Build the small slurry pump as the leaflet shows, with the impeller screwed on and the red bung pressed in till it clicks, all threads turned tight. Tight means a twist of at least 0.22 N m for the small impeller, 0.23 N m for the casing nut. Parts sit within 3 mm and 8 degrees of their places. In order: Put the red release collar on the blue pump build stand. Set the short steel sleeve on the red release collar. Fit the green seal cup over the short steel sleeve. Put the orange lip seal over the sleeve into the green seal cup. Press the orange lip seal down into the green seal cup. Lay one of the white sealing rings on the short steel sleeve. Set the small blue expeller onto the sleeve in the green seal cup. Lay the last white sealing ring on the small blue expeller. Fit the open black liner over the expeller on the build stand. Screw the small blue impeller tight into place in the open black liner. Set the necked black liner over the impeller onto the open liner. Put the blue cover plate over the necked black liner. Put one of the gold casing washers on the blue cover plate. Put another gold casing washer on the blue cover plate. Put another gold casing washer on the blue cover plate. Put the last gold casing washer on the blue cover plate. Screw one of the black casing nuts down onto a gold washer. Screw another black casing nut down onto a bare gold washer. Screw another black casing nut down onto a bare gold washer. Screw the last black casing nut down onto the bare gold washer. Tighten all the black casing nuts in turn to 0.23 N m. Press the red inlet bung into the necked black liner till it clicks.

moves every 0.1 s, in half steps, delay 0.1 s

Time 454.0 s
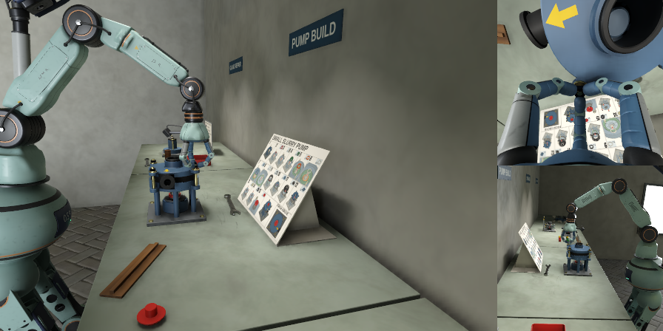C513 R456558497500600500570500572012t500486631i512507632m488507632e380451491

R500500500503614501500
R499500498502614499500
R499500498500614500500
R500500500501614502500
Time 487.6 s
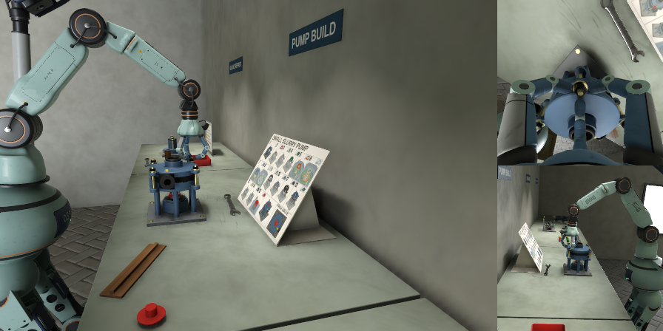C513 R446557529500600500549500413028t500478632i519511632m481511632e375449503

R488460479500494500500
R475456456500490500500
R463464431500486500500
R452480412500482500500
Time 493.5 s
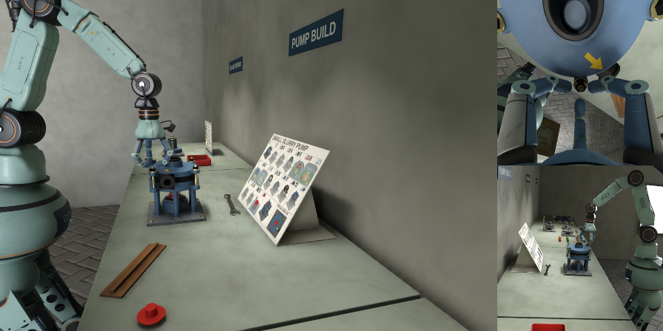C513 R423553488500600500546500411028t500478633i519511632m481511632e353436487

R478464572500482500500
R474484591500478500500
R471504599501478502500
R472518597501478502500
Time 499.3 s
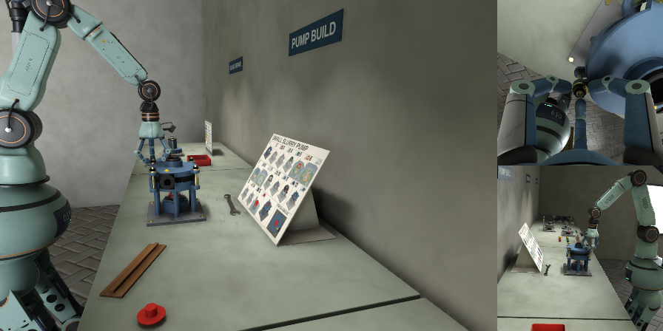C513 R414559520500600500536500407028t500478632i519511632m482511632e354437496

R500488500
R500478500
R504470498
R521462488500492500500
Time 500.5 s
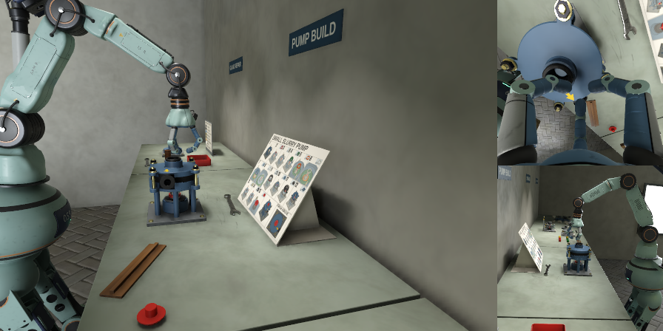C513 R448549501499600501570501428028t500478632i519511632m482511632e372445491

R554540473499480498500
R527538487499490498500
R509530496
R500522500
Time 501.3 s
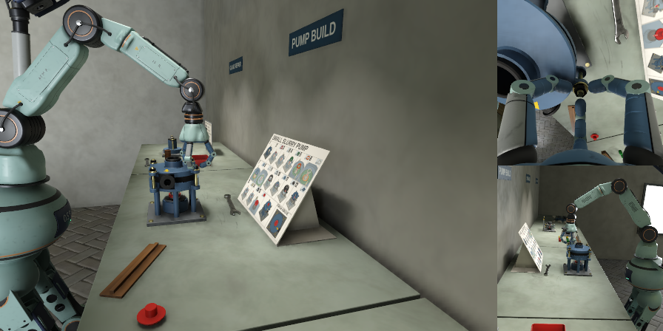C513 R456559497500600500576500435028t500478632i519511632m482511632e381451491

hold
Rt500505500i496498500m503497500
Rm504497500
Ri496498500
Rt500503500i496498500m504498500
Rt500503500i496498500m504498500
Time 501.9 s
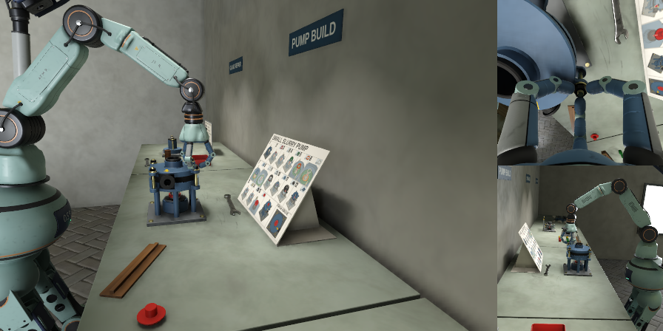C513 R456559497500600500576500435019t500483632i516509632m485509632e381451491

Rt500503500i496498500m504498500
Rt500504500i499500500m504498500
Rt500502499i496498498m504498498
Rt500510492i484491487m515491487
Rt500517485i475485475m524486475
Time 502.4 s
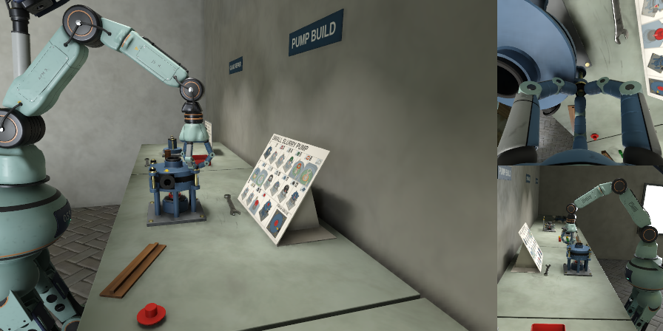C513 R456559497500600500576500435013t500486632i513508633m488507633e381451491

Rt500520482i472484469m527484469
R500500500500510500500t500520483i472484470m527484470
R500500500500522500500
R501500502500526500500
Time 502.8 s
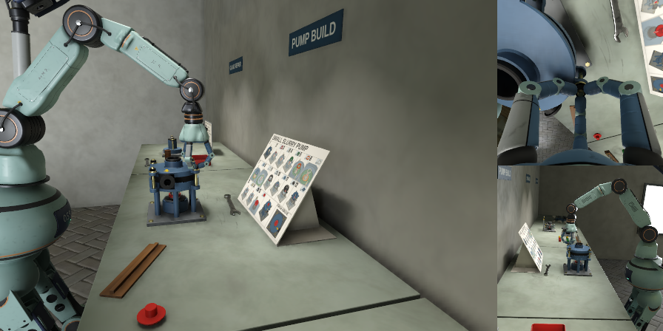C513 R455559497500600500570500428012t500487632i514507632m489508632e381451491

R501500502500526500500
R501500502500528500500
R501500502500528500500
R501500502500528500500
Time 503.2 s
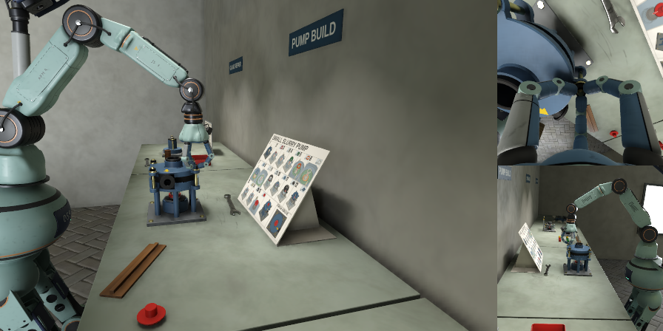C513 R455559497500600500554500416012t500487632i514506632m490508632e381451491

R501500502500528500500
R501500502500524500500
R500500500500496500500i470487469m524483471
hold
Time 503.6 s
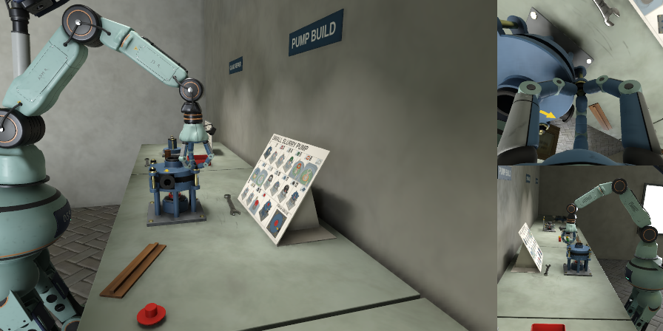C513 R455559497500600500545500411012t500487632i514506633m490508632e380451491

hold
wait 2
R500500500500504500500
R500500500500506500500
R500500500500508500500
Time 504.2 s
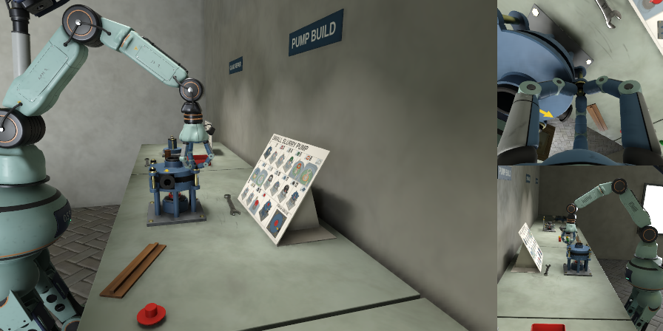C513 R455559497500600500547500412012t500487632i514506633m490508632e380451490

R500500500500508500500i470488469m524482471
hold
hold
Rt500516488i474490478m520486480
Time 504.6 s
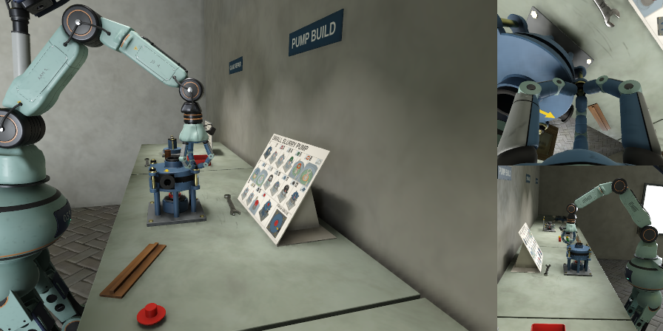C513 R455559497501600500544500410012t500486632i514506633m490508632e380451490

Rt500506496i490496494m508494494
Rt500499500i501500500m499500500
Rt500497500i503502500m497502500
Rt500495500i504503500m495503500
Rt500492500i506505500m491504500
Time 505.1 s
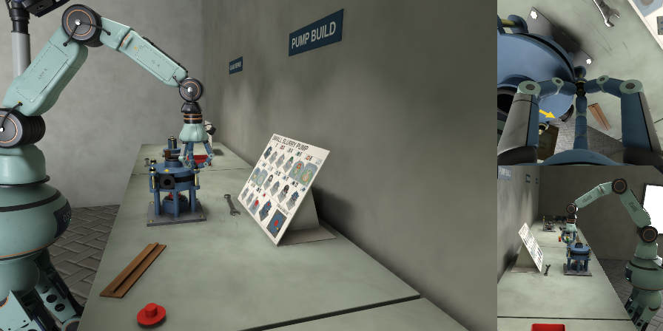C513 R455559497500600500543500410017t500484632i517507633m488509632e380451490

Ri503504500m493502500
Rt500497501
Ri499501500
hold
R500498500
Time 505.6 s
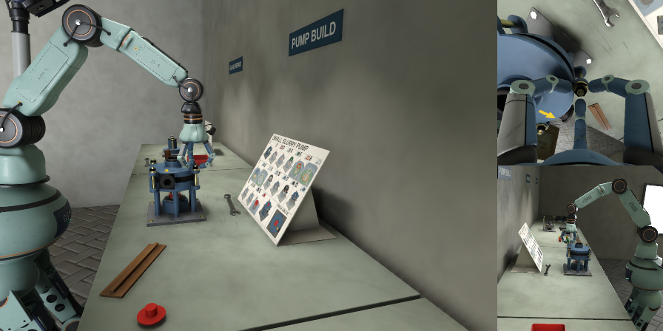C513 R455559497500600500543500410028t500478633i519511633m481511632e380451490

R500494500
R500486500
R499476503
R499468507
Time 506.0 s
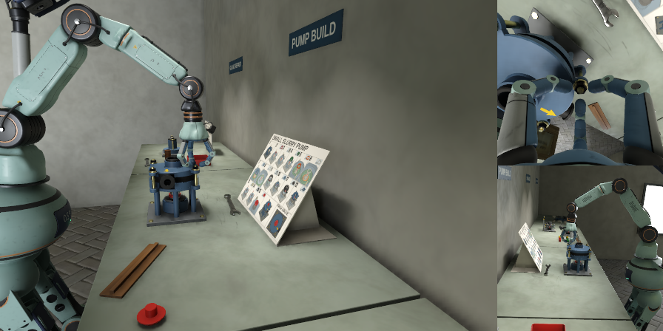C513 R455556497501600500543500410028t500478633i519510633m481511632e379450490

R494458525500492500500
R487454548500484500500
R477468575498480501500
R472486597499478503500
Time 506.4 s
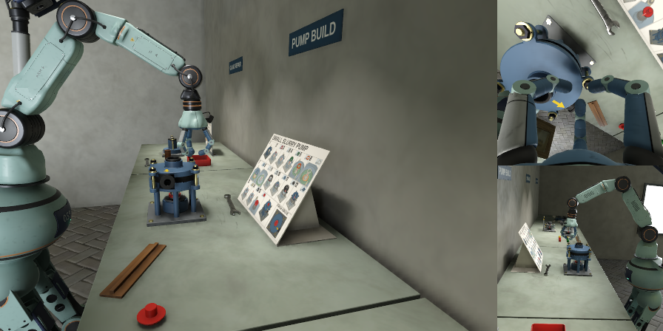C513 R453548507501600500552500414028t500478633i519511633m481511632e374447494

R474506600501478502500
R476518595500478500500
R480534571500482500500
R486544546501488502500
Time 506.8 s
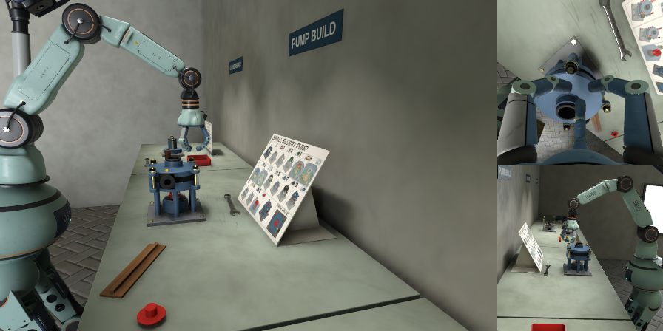C513 R447551527500600499565499424028t500478633i519511633m481511632e374448502

R495540522
R499530507502498499500
R499520498
R499514498
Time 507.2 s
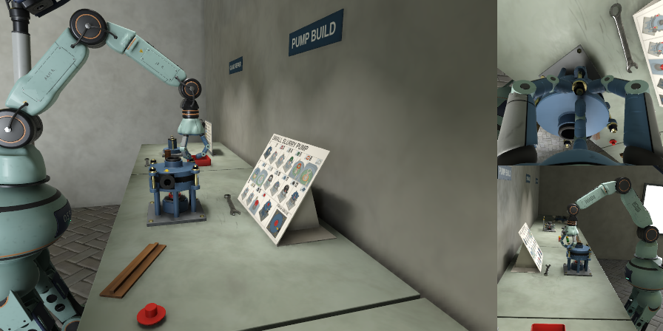C513 R447558530500600500567500425028t500478633i519511633m481511632e376450504

R500508500
hold
hold
Rt500506500i495498500m504497501
hold
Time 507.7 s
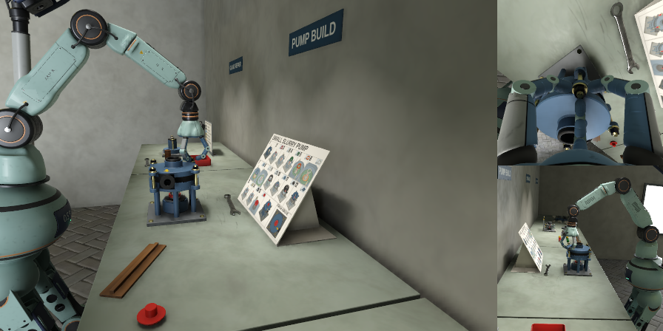C513 R447559530500600500567500425026t500479633i518510633m481511632e377451504

Ri495498500m504497500
Rt500504500i495497500m505497500
Rt500504500i496497500m505497500
Rt500504500i496497500m501500500
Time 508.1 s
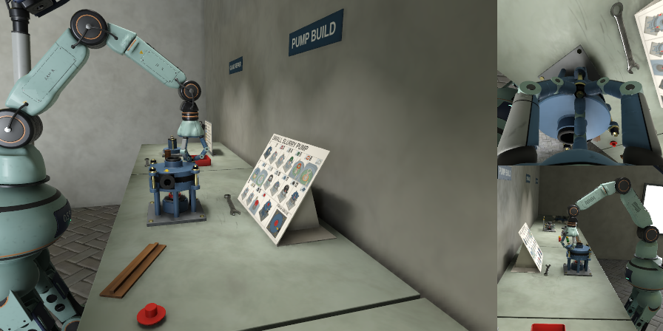C513 R447559530500600500567500425014t500486634i513508634m486508634e377451504

Rt500504497i494496496m507496495
Rt500512490i483490484m518490484
Rt500516486i479487478m523487478
Ri478487478
R500500500500502500500t500518485i476486476m525486476
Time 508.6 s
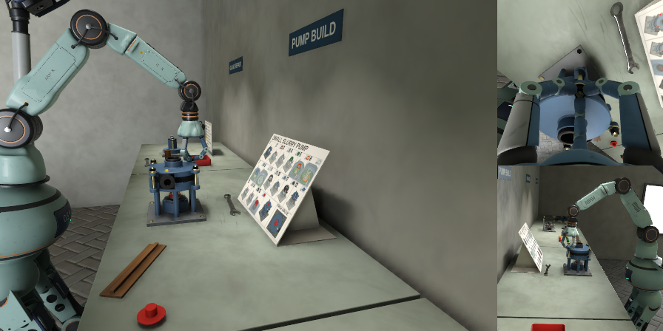C513 R447559530500600500566500425013t500486633i512507633m487508633e377451504

R500500500500512500500t500520483i474485472m527484472
R500500500500522500500t500521481i473485470m527484470
R500498500500526500500t500521482m527483471
R503498501500526500500i472486470
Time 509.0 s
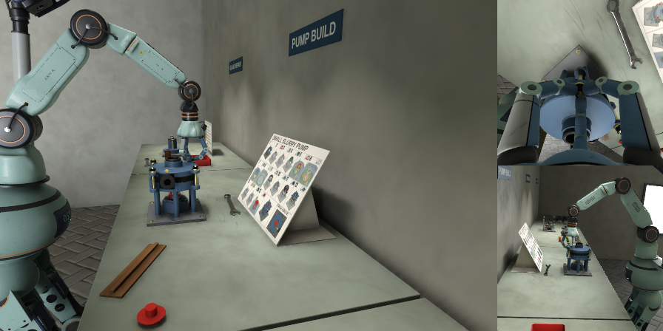C513 R446560529500600500555500416011t500487632i513505632m489509632e377451504

R503498501500528500500
R503498501500528500500
R503498501500530500500
R503500501500528500500
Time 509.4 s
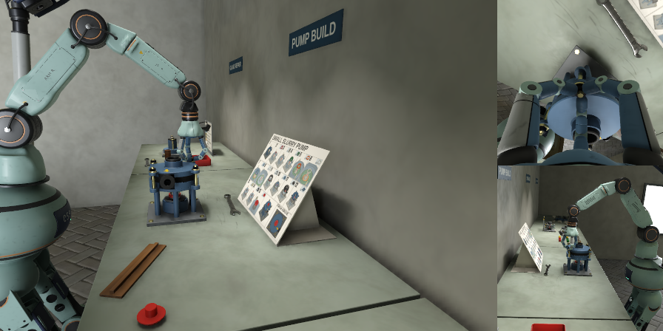C513 R446559529500600500537500407012t500487633i514505633m489510633e377451504

R500500500500494500500i470488469m524480471
hold
hold
hold
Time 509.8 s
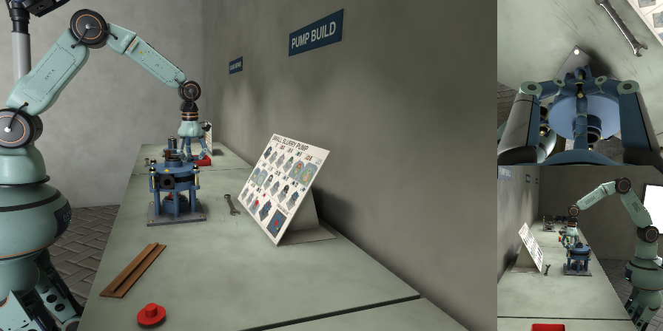C513 R446559529500600500540500408012t500487633i513505633m489510633e377451504

hold
Rt500515488i477490480m520485481
R500500500t500505497i492497496m506494496
Rt500499500i501500500m499500500
Rt500496500i503502500m497502500
Rt500494500i505503500m495503500
Rt500488499i509508499m489504499
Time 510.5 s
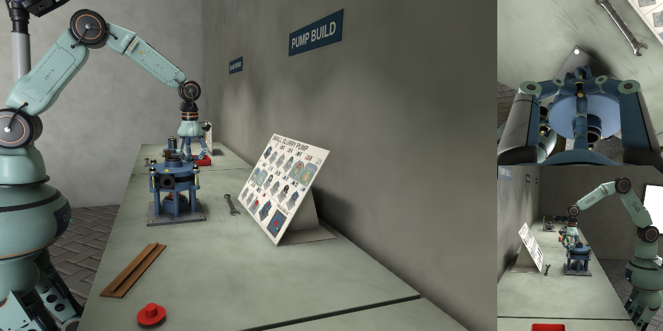C513 R446559529500600500539500408015t500485633i515505633m488510633e377451504

Rt500491500i507507500m491502500
Rt500495500i504505500m494501500
hold
Rt500501500
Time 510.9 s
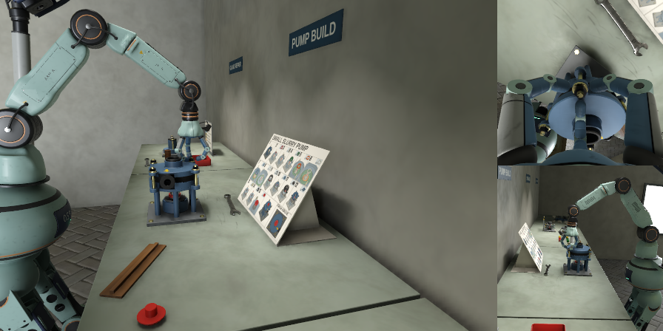C513 R446559529500600500539500408034t500475633i522512633m478513633e377451504

Ri499500500
Rm500499500
R500498500
R500492500
R500486500
R500476500
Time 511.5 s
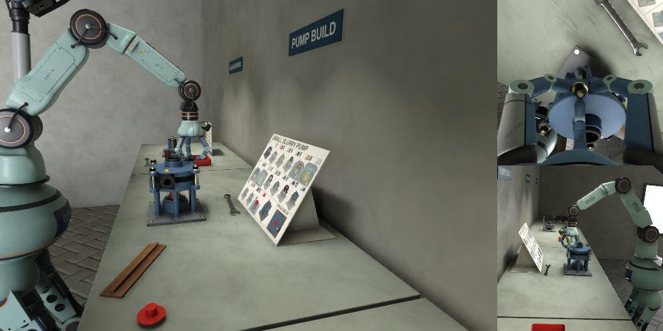C513 R446558529500600500539500408033t500476633i521512633m478512633e376450503

R500466496
R500450482500504500500
R501442464500508500500
R504452432500508500500
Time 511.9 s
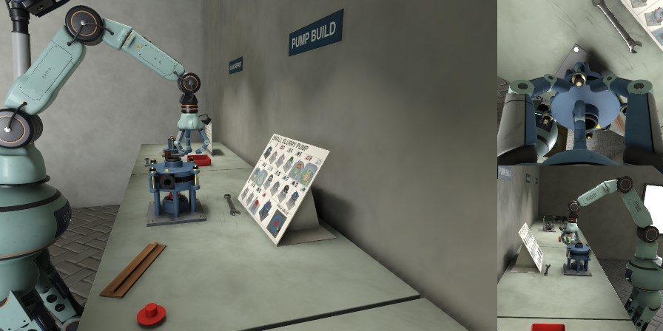C513 R447549527500600500537500407033t500476633i521512633m478512633e372447500

R506472404500510500500
R507496393498512501500
R507512393498510501500
R506522395500510500500
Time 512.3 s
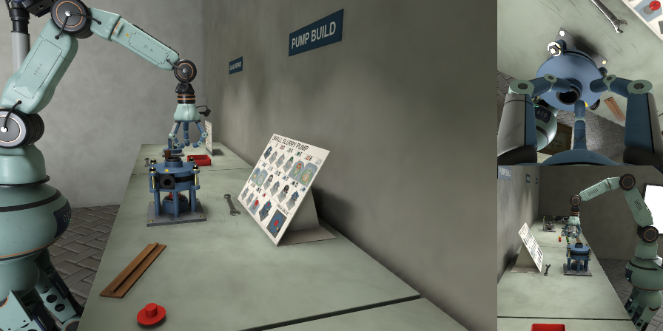C513 R448545506500600500530500405033t500476633i521512633m478512633e370444492

R506528395500510500500
R506530394498510501500
R507532393497512499500
R507530393497512499500
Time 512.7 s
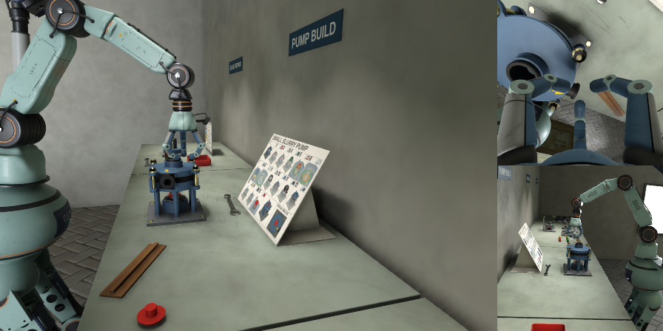C513 R449551483500600501522501403033t500476633i521512633m478512633e373446484

R506530395498510501500
R506528395500510500500
R506530395499510498500
R506530395497512499500
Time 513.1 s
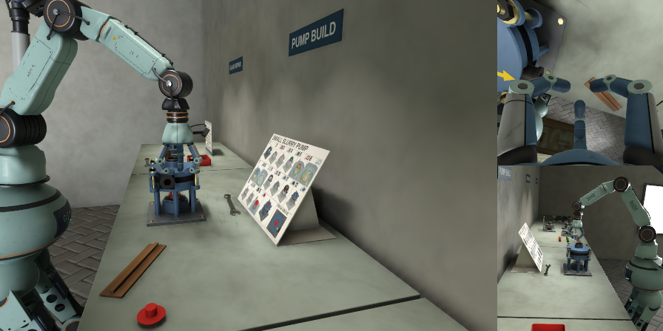C513 R450557460500600501514501401033t500476633i521512633m478512633e378450475

R506530395497512499500
R508530395498510501500
R506530395498510501500
R506530394499510498500
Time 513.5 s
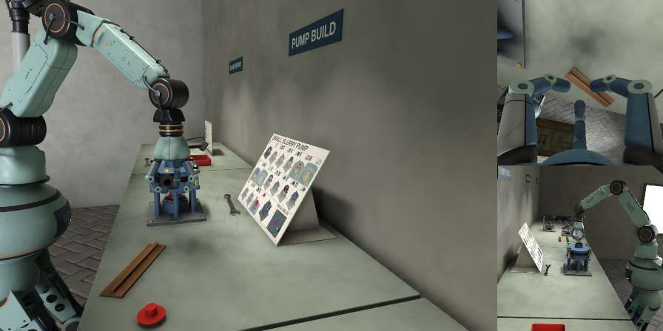C513 R451564436499600500506500400033t500476633i521512633m478512633e383457463

R506530395499510498500
R507530393497512499500
R508530395498512501500
R506530395500510500500
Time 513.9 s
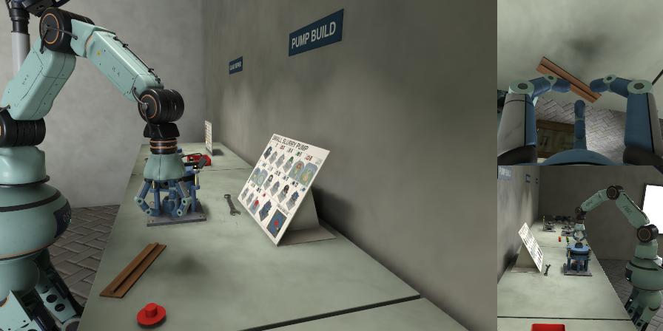C513 R452571413500600500497500400033t500476633i521512633m478512633e388467450

R506532395499510498500
R507534397497510499500
R506536398497510499500
R506542404499510498500
